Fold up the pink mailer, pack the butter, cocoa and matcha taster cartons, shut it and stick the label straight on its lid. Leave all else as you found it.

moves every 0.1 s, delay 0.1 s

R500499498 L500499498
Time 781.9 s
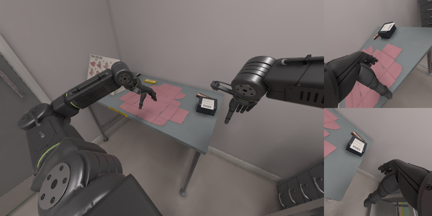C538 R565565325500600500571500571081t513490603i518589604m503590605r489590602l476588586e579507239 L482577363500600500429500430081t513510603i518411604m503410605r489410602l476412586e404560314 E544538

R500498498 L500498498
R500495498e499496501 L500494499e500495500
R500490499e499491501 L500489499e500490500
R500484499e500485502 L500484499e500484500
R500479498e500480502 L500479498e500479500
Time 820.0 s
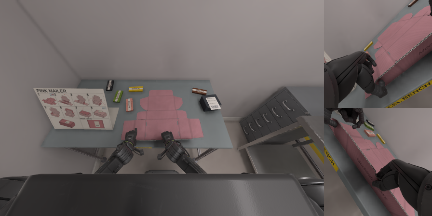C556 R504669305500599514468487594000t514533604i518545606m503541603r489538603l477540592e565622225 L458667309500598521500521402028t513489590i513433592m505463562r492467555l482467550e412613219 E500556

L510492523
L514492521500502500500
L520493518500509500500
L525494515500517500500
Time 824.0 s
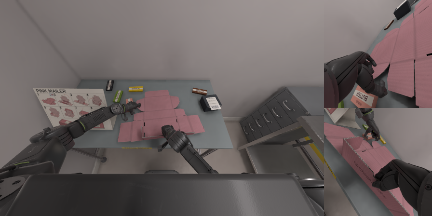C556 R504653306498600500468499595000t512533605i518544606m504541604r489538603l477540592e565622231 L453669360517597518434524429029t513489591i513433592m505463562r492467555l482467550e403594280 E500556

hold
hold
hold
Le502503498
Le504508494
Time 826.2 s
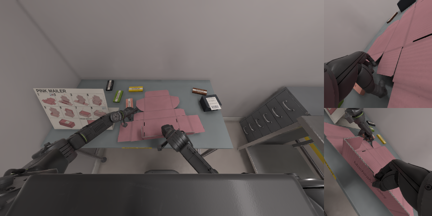C556 R504653306498600500468499595000t512533605i518544606m504541604r488538602l477540592e565622231 L448678355514597519443524421029t513489591i513433592m505463562r492467555l482467550e404602270 E500556

R501500499 L520503506
R501506498501500500500 L518496506
R501513497503500500500 L511490505
R501523496505500499500 L506487503500501501500
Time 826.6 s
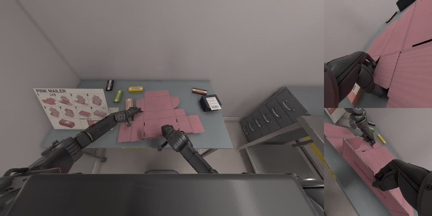C556 R504654306498600500468499595000t512533605i518544606m504541604r488538602l477540592e565622231 L453679356514597519443524421029t513489591i513433592m505463562r492467555l482467550e408604272 E500556

R500529496506500499500 L504485502499501501500
R500532495507500499500 L506485500499501502500
R500531495507500499500 L509484499498501502500
R501526496506500499500e500499493 L513483498498501502500
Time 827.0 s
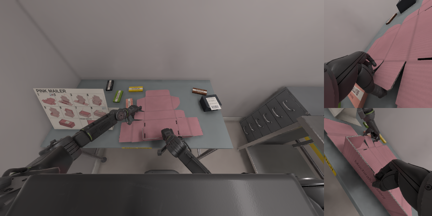C556 R504663305499600507469493595000t512533605i518544606m504541604r488537602l477540592e566622227 L455674357513597518442523422029t512489591i513433592m505463562r492467555l482467550e407603272 E500556

R501520496504500499500 L517482499498501501500
R501513497 L522482499498502501500
Rt504531484i498483492m500496498r502498499 L525484501498502501500
L529487503498502502500t501499500
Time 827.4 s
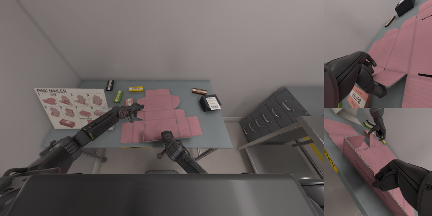C556 R504667305500599513469488594000t512532605i518543606m504540603r489536601l477540592e566622226 L461669358512598516440520422029t512489591i513433592m505463562r492467555l482467550e407603274 E500556

L532491504498501502500
L534497503497501502500
L534502503497501502500
L532508503497502502500
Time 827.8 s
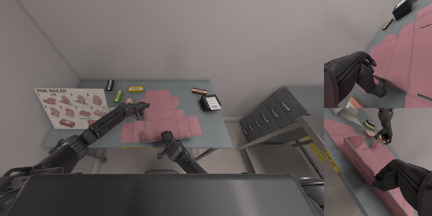C556 R504667305500599513468488594000t513532605i517543606m504541603r490537601l477540592e566622226 L472666358510599513438516423028t513489591i513433592m505463562r492467555l482467550e414606276 E500556

L531513502498502502500
R501510502 L527519502
L523521502499501501500
L517522503
